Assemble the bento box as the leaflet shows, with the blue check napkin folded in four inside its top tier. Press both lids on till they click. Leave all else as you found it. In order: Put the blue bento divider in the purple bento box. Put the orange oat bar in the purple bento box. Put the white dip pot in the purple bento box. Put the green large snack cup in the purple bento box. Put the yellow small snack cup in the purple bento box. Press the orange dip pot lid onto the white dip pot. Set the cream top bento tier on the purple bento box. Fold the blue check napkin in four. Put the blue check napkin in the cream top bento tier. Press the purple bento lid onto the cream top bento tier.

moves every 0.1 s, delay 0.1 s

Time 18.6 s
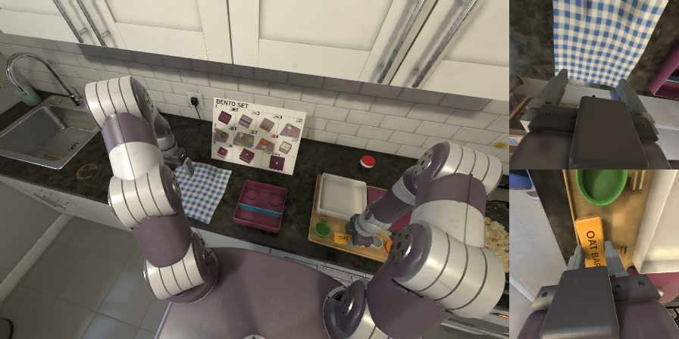C554 R594694309500600500517500599039e587567298 L431665367500600500597500476094e446555325

R451482512500501500500
R446494513500502501500
R444499514
R444501514500501501500
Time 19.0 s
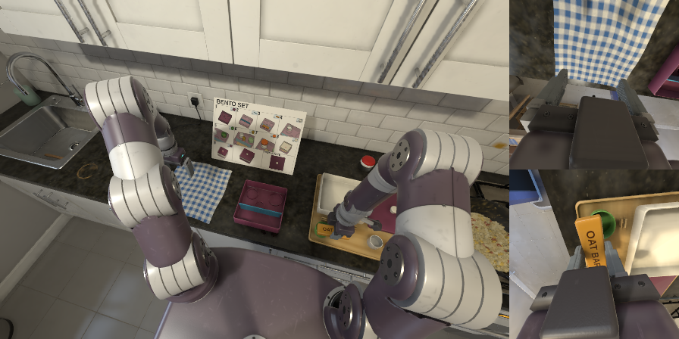C554 R578686314501600500519500598039e571560299 L431665367500600500597500476094e447555326

R444501513500501501500
R443500513500502501500
R443500513
R443501513500501502500
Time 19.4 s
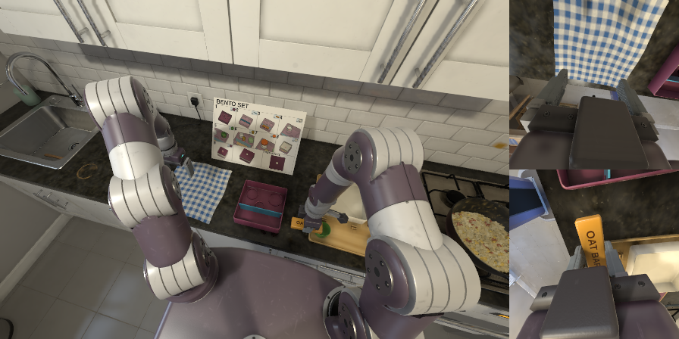C554 R552686321502600499521500598039e553561301 L431665367500600500597500476094e447555325

R444501513500501502500
R444500513500502501500
R444500513
R449500512501501502500
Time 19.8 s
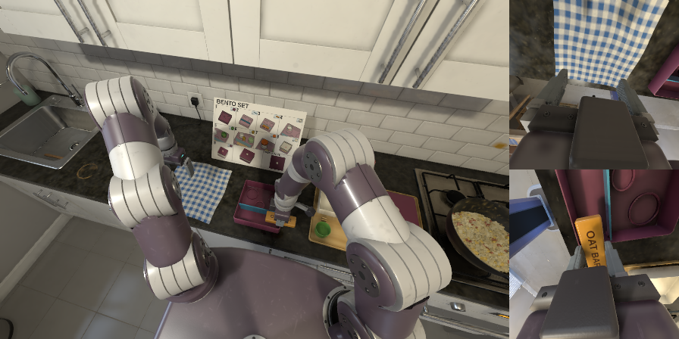C554 R528686327502600499524501597039e537564302 L431665367500600500597500476094e447555325

R459500510501501502500
R473500506
R487499502
hold
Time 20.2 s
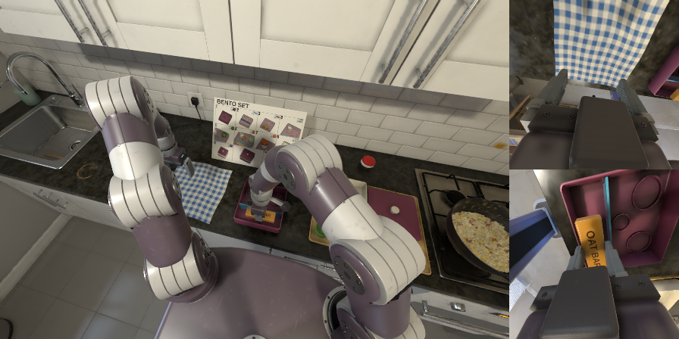C554 R512687331501600500525500597039e528568302 L432665367500600500597500476094e447555325

hold
hold
hold
hold
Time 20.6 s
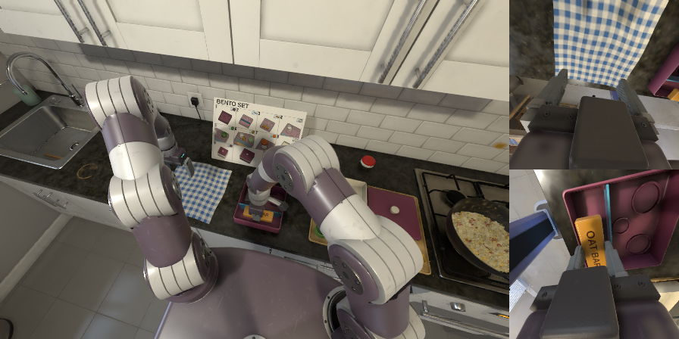C554 R509687332500600500525500597039e527568302 L431665367500600500597500476094e447555325

hold
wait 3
R501509500500501500500
R501520500
R501525500
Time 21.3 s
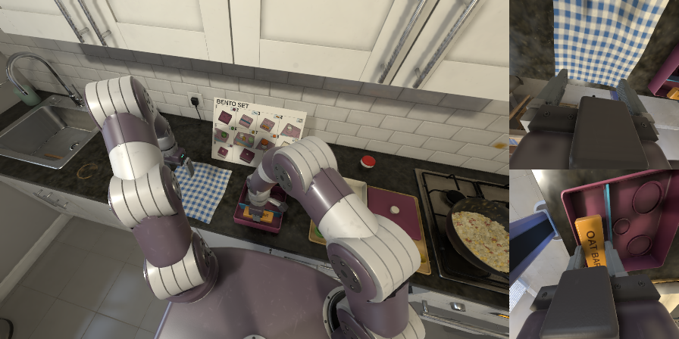C554 R510690332500600500526500597039e527569302 L431665367500600500597500476094e447555325

R501524499
R500518499
R500511499
R501504499
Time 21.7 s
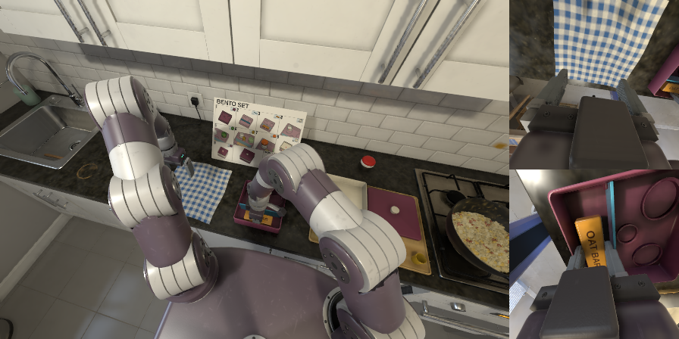C554 R510699332500600499526501597039e525578306 L431665367500600500597500476094e447555325

hold
R501499499
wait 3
R500499498500500500505
hold
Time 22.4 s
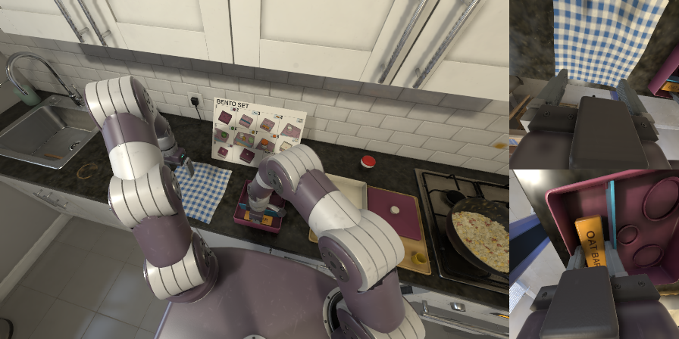C554 R510700332500600500526500597039e525579306 L431665367500600500597500476094e447555325

R501499499
hold
hold
hold
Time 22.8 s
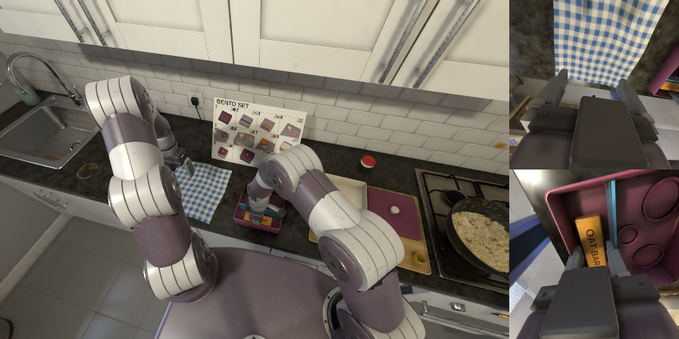C554 R510700332500600499526500597044e525579306 L431665367500600500597500476094e447555325

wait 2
R501488499
R503477498
R518476495500501500500
R535483491500503500500
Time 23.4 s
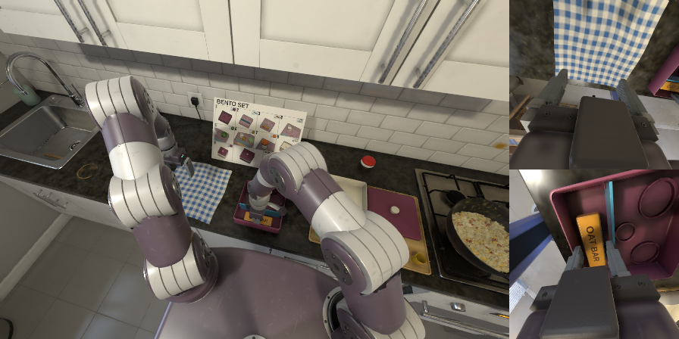C554 R510695332500600500526500597044e526575305 L431665367500600500597500476094e447555325

R546491489500504500500
R552496488500504500513
R553499487500503500500
R552500487500503499500
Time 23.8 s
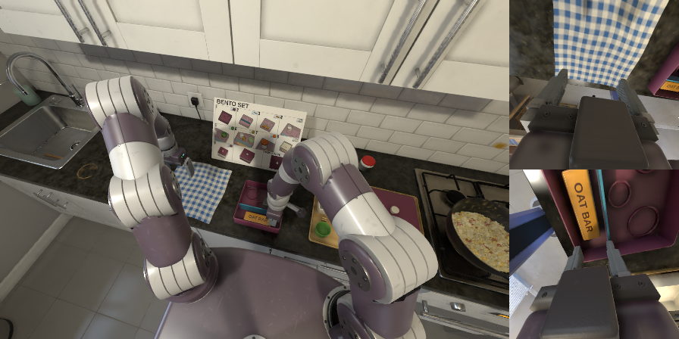C554 R527690328499600500530500595057e537568304 L431665367500600500597500476094e447555325

R552500487500504499500
R553501487500504499500
R554501487500503499500
R554500487500503499500
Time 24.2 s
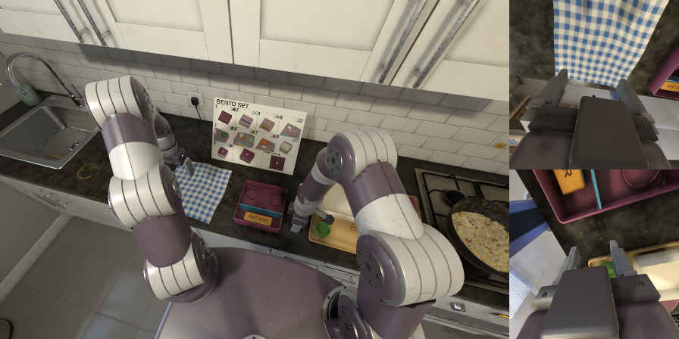C554 R549690323499600500535500594057e552565305 L431665367500600500597500476094e447555325

R554500487500504499500
R554500487500504499500e539501491 Le500499500
R553500487500503499500
R553500487500503499500
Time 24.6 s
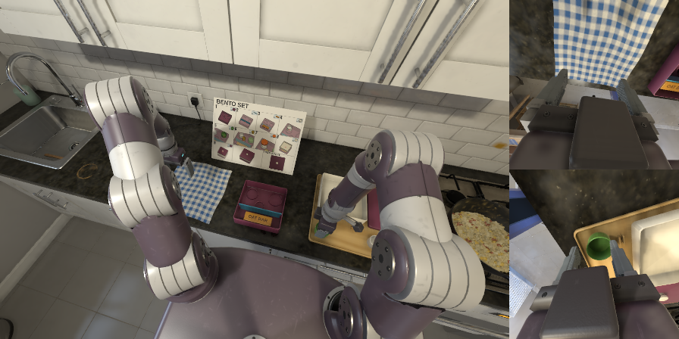C554 R571691318499600500540500592057e569565302 L431665367500600500597500476094e447555325

R553500487500504499500
R554500487499504499500
R554500487499504499500
R553500487500503499500
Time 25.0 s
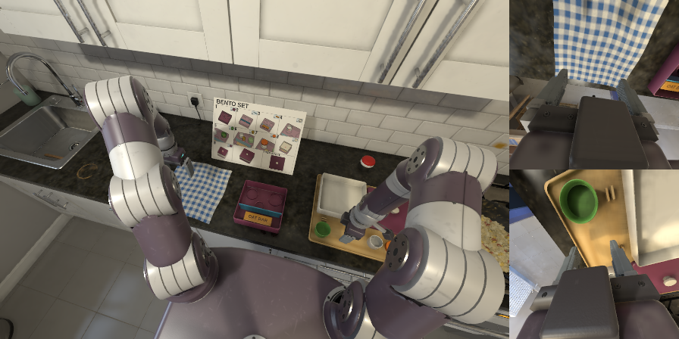C554 R593691313499600500544500590057e585566298 L431665367500600500597500476094e446555326

R552500487500503499500
R550500488500503499500
R540500489500503499500
R529500492
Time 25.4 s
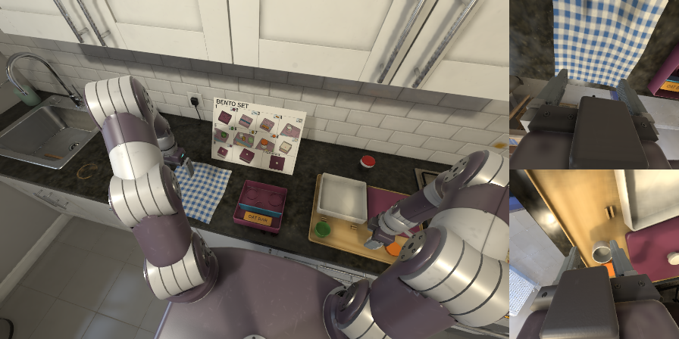C554 R614691309499600500548500588057e599567291 L431665367500600500597500476094e446555326

R515500495
hold
hold
hold
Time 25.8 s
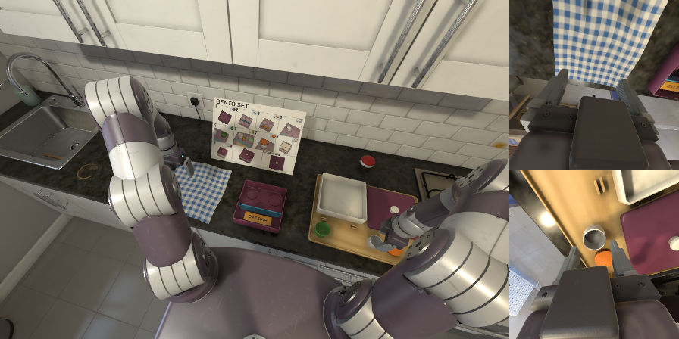C554 R622691307500600500550500587057e603569289 L431665367500600500597500476094e446555326

hold
hold
hold
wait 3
R500507500
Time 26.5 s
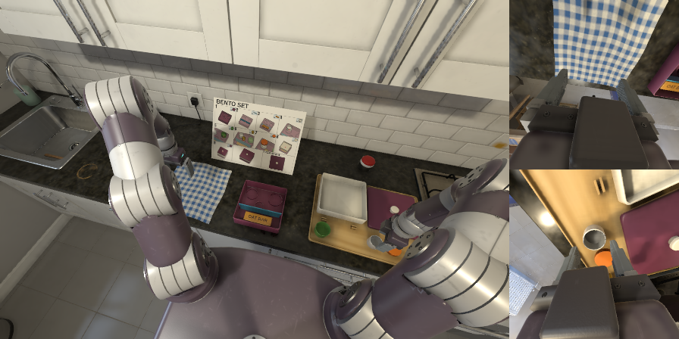C554 R622691307500600500550500587057e603569289 L431665367500600500597500476094e446555326

R500514501
R499517501
R499516501500500500497
R499512500
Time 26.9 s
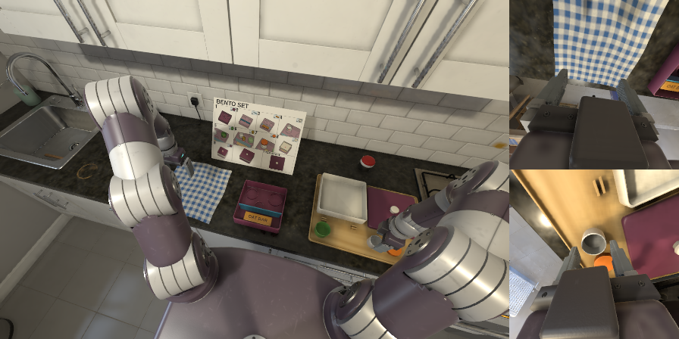C554 R622696307500600500550500587057e604573291 L431665367500600500597500476094e446555326

R500506499500500500497
R500502499
R500500499500500499497
hold
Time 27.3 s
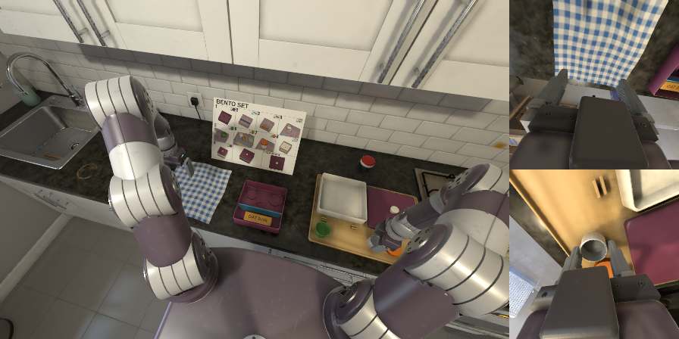C554 R621700307500600500550501587051e605576292 L431665367500600500597500476094e446555325

R500499499500500500497
hold
R500499499500500500497
hold
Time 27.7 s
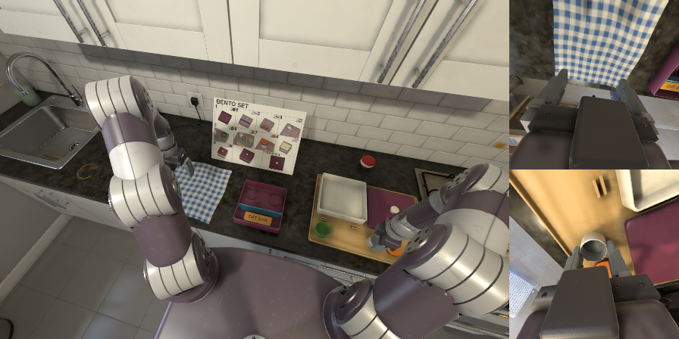C554 R621700307500600499550501587047e605576292 L431665367500600500597500476094e446555325

hold
R500499499500500500497
hold
R499496500
R496485501501501500500
R489473504501502500500
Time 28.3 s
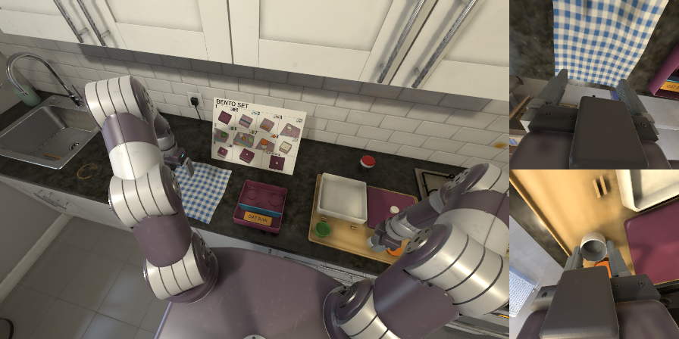C554 R621700307500600499550501587046e605576292 L431665367500600500597500476094e446555326

R477467509500503500500
R466469514500505500500
R458480519500506501500
R453491521500506501500
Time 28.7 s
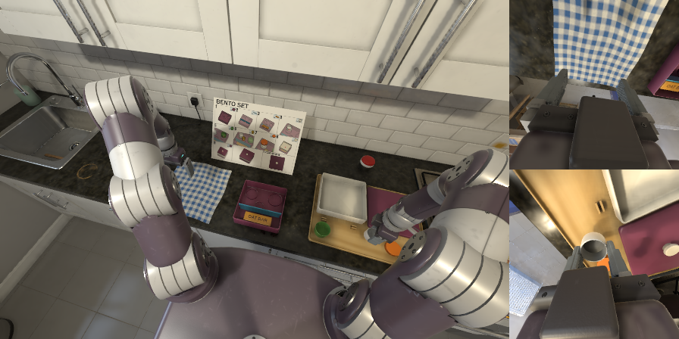C554 R613687312501600500554499584046e595565292 L431665367500600500597500476094e446555326

R451498522500506501500
R450500522500506501500
R451501521500506501500
R450500521500506501500
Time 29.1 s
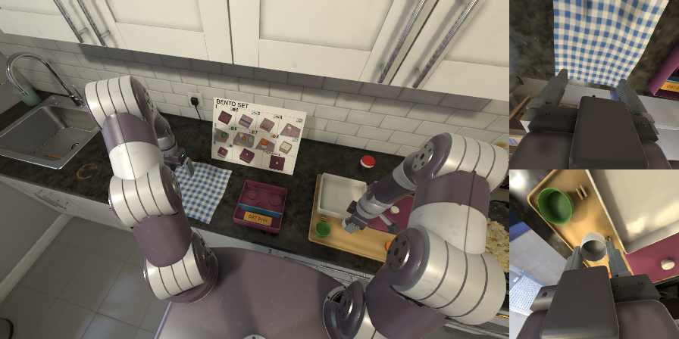C554 R593685321501600499561500579046e582562298 L431665367500600500597500476094e446555325

R450500522501506502500
R450500522501506502500
R450501522500506501500
R451501522500506501500
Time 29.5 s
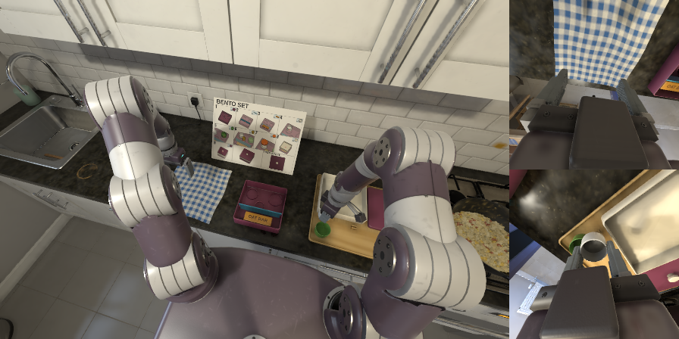C554 R572685331501600499568500573046e567563304 L431665367500600500597500476094e447555325

R450500522501506501500
R451500522501506501500
R450500522500506502500
R450500521500506502500
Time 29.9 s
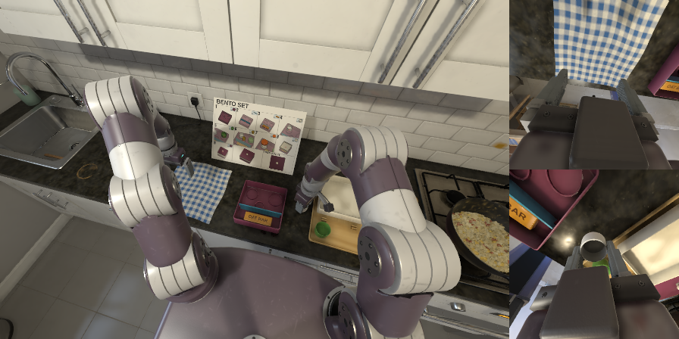C554 R551686340501600499574499567046e554566308 L431665367500600500597500476094e447555325

R451500521501506501500
R452500522501506501500
R451500522500506501500
R451500522500507501500
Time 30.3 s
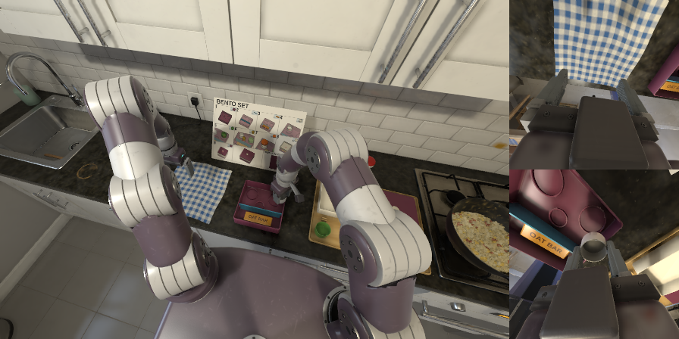C554 R533686348501600499579500561046e541572310 L431665367500600500597500476094e447555325

R452500521501506501500
R456500519501505501500
R466500514501504501500
R477500510501503501500
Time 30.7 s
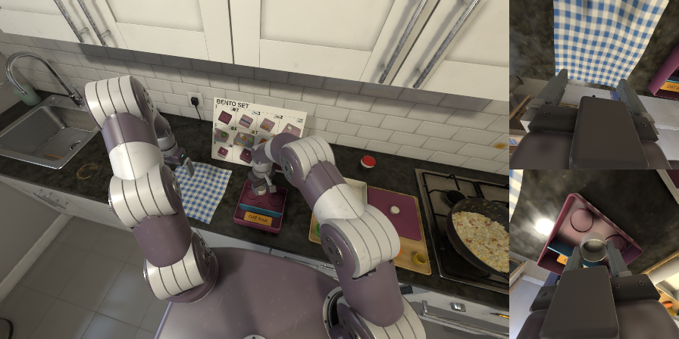C554 R511686359501600499585500553046e531580313 L431665367500600500597500476094e447555325

R489500504500502501500
hold
hold
R501499499
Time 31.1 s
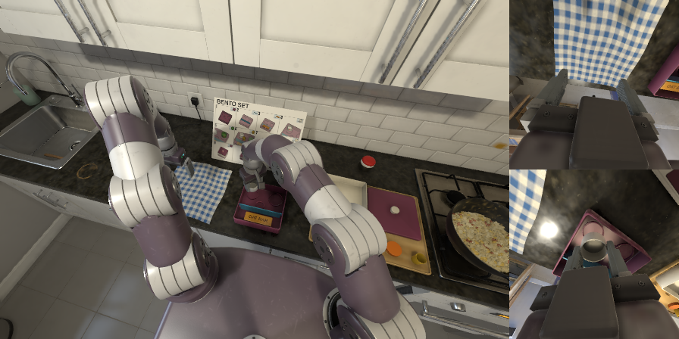C554 R504686362500600499587500550046e527584314 L432665367500600500597500476094e447555325

hold
hold
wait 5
R501505499503500501500
R500512499506500503500
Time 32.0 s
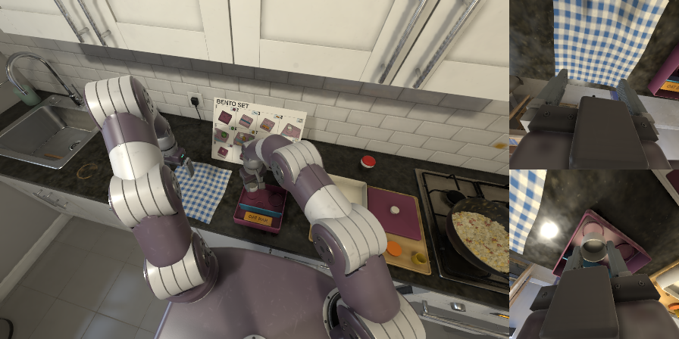C554 R504686362500600499587500550046e527584314 L431665367500600500597500476094e447555325

R500518498509500505500
R500521498511500506500
R500520498510500506500
R500515498508500505500
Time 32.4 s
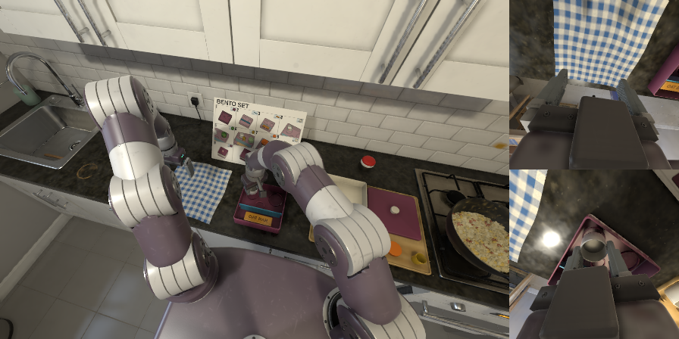C554 R504694362494599511587500550046e528585313 L431665367500600500597500476094e447555325

R500511498
R501507498
R502504496497499498500
R503502495494500496500
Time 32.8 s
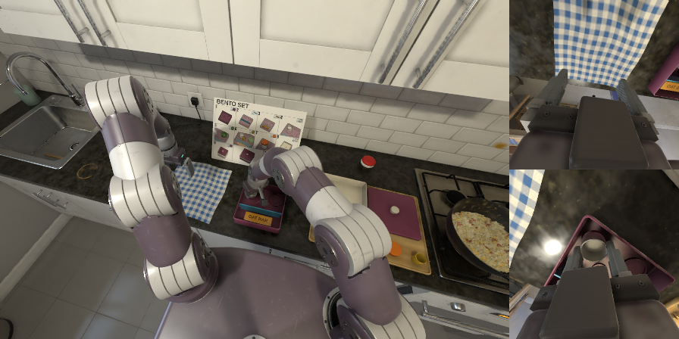C554 R504700361490598518587500550046e528587313 L431665367500600500597500476094e447555325

R502502497489500494500
R500502500486500492500
R500501500490500494500
hold
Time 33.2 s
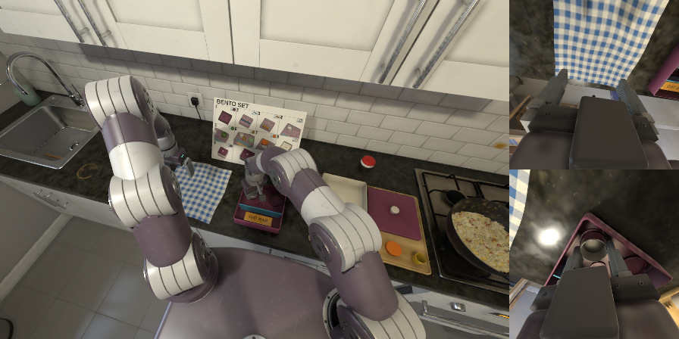C554 R504701361498600503586500550046e526593316 L431665367500600500597500476094e447555325

hold
hold
hold
hold
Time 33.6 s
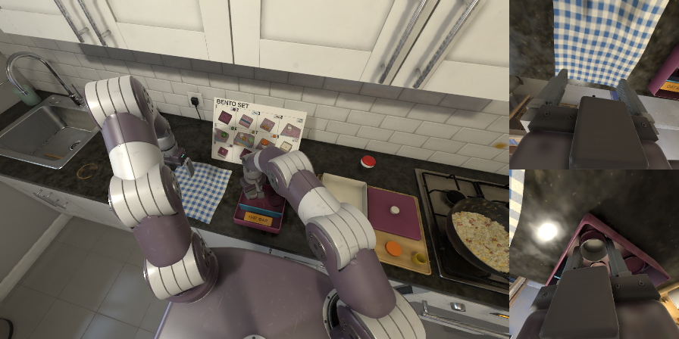C554 R504701361500600500587500550046e526594316 L431665367500600500597500476094e447555325

hold
R501499499500500500506
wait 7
R501499498
hold
hold
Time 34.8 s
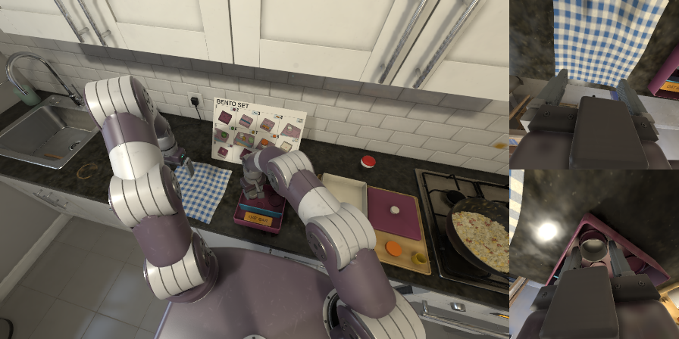C554 R504701361500600500587500550052e526594316 L431665367500600500597500476094e447555325

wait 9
R501487499
R503476497
R513473491500504500500
R526476483500508500500
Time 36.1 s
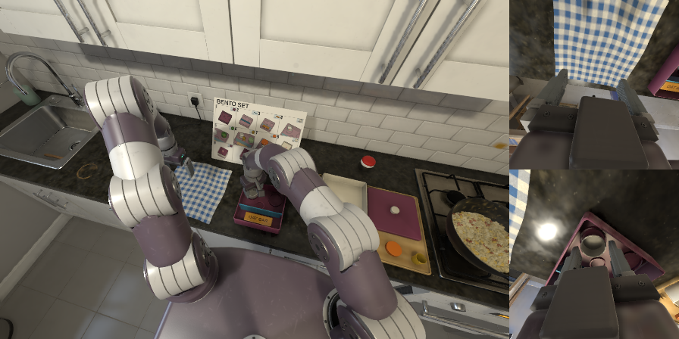C554 R505696360500600500587500550052e527590315 L431665367500600500597500476094e447555325

R537485477500512500500
R543493472500515500517
R545498471500516500500
R546500470500515500500
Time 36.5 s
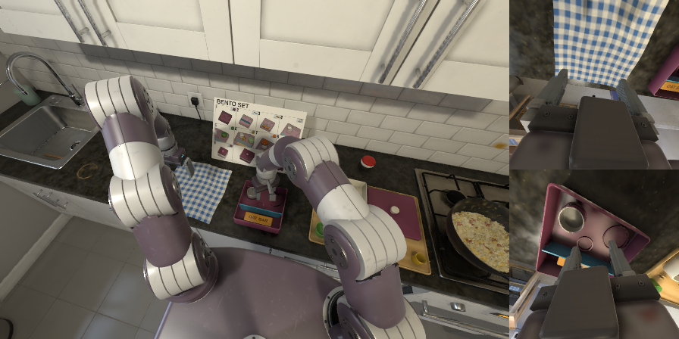C554 R518689352500600501594500535067e534577311 L431665367500600500597500476094e447555325

R547501470499515500500
R547501470499515500500
R547500470500515499500
R547500470500515499500
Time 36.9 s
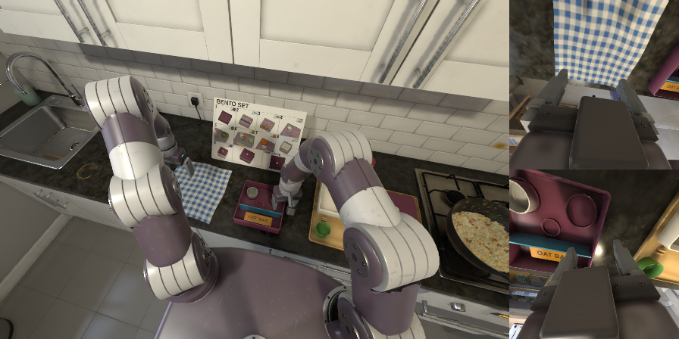C554 R538690340499600501599501514069e545570308 L431665367500600500597500476094e447555325

R547501470499514499500
R547501470499514500500
R546501471500514500500
R545501472500514499500
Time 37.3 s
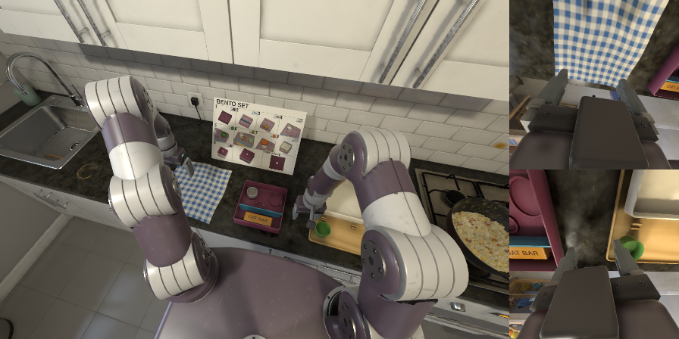C554 R557690328499600500600501492069e558566305 L431665367500600500597500476094e447555325

R536501477500512499500
R525500484500508499500
R514500491
hold
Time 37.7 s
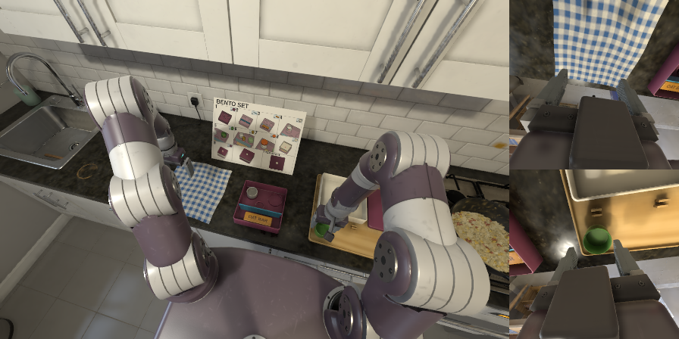C554 R571690319500600501597500476069e568565302 L431665367500600500597500476094e446555326

hold
hold
R501499498500501500500
hold
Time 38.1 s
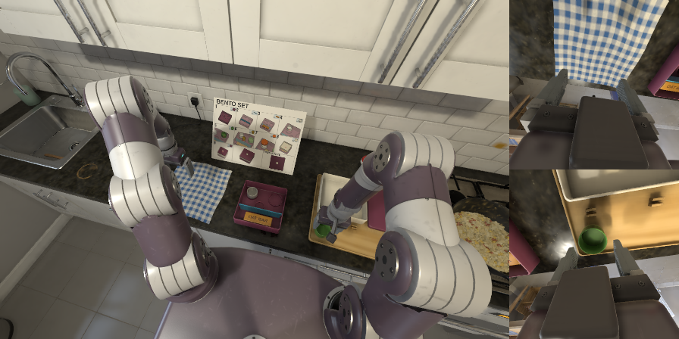C554 R573690318500600501597500475069e570565302 L431665367500600500597500476094e447555325

hold
hold
hold
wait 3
R500507500
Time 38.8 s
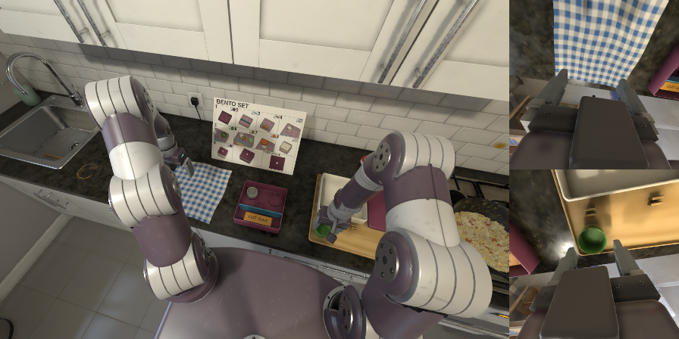C554 R573690318500600501597500474069e570564302 L431665367500600500597500476094e447555325

R499514500
R499516500
R499515500500500501497
R500511500
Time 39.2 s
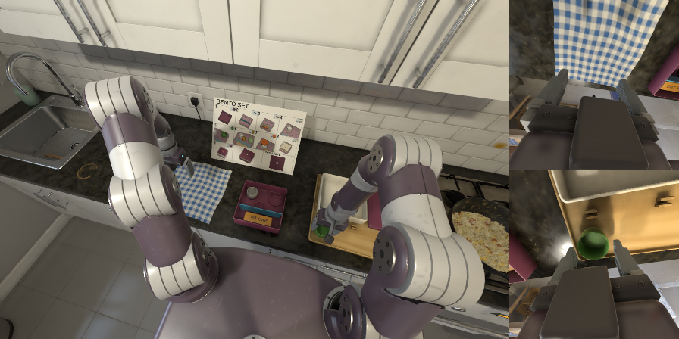C554 R572695318500600500597500474069e570569305 L431665367500600500597500476094e447555325

R500506498500499500497
hold
R500500499500500500497
hold
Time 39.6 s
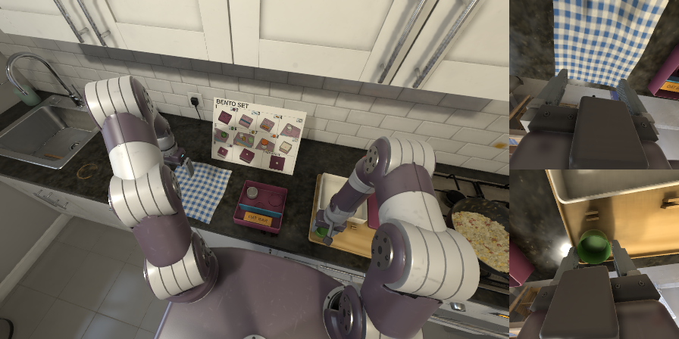C554 R572698318500600500597500475060e570572306 L431665367500600500597500476094e447555325

R501499499500500500497
R501499499
R501499499500500500497
hold
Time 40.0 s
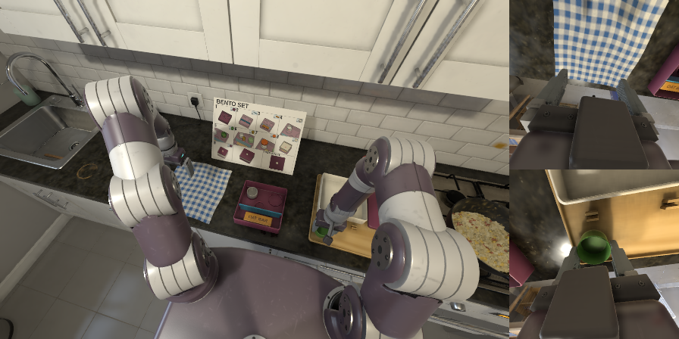C554 R572698319500600500597500475058e570572306 L431665367500600500597500476094e447555325

R500500499500500500497
R500500499
hold
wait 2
R501493498
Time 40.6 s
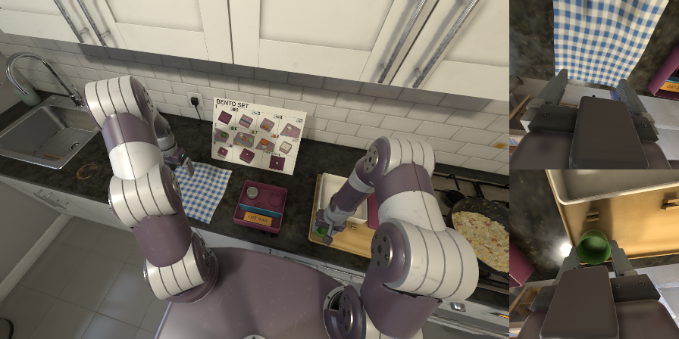C554 R572699319500600500597500475057e570572306 L431665367500600500597500476094e447555325

R499486499500501500500
R493474504500502500500
R487466510500504500500
R480471515500510500500
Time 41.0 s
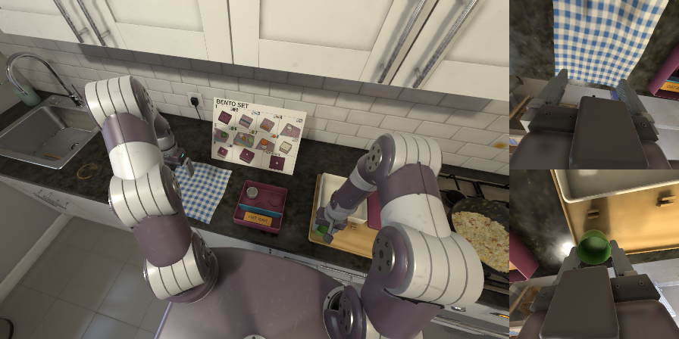C554 R571693319500600500597500474057e568567304 L431665367500600500597500476094e446555325

R475482520500516501500
R470491525500518501500
R466497528500518501500
R463499530500519501500
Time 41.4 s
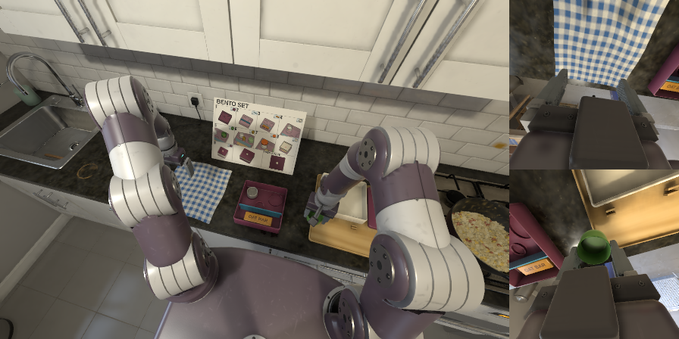C554 R561684328500600500589500455057e560561303 L431665367500600500597500476094e447555326

R461500530500519501500
R462500529501519501500
R462500529501519501500
R463500529501518501500
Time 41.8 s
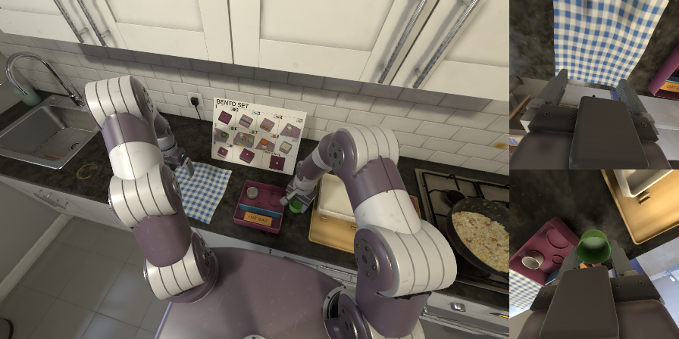C554 R545684341500600499574499432057e550566307 L431665367500600500597500476094e447555325

R465500528501517501500
R471500523501514501500
R479500516500510501500
R490499508500506501500
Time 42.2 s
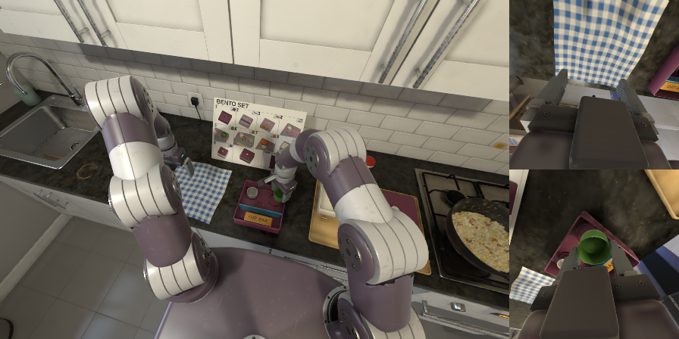C554 R530684352500600500555499417057e542572311 L431665367500600500597500476094e447555325

hold
hold
hold
R500500499
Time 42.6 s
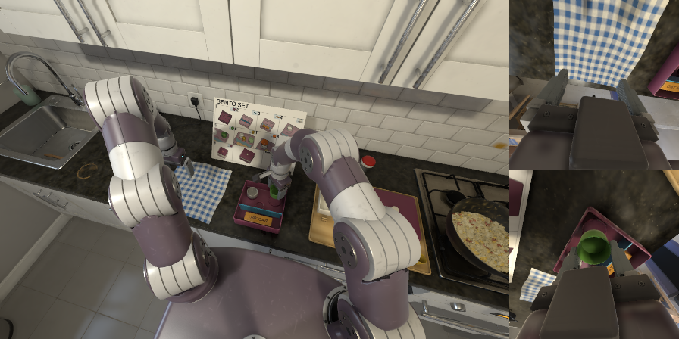C554 R528684355500600499551500414057e540573312 L431665367500600500597500476094e447555325

hold
hold
hold
hold
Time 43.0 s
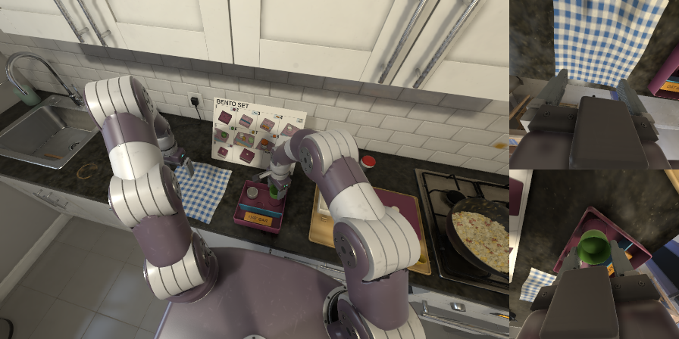C554 R527685355500600499551500414057e540573312 L431665367500600500597500476094e447555325

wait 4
R501505498502500497500
R501512498504500494500
R501518498505500491500
R500521498506500490500
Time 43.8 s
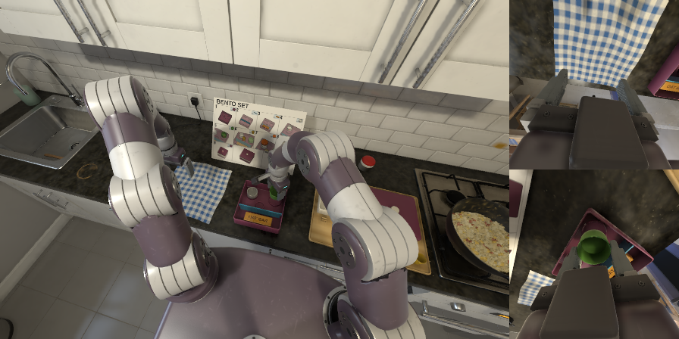C554 R528687355504600502551500414057e538575312 L431665367500600500597500476094e447555325

R500519498506500491500
R501516498506500493500
R501511499504500496500
R501508498501500499500
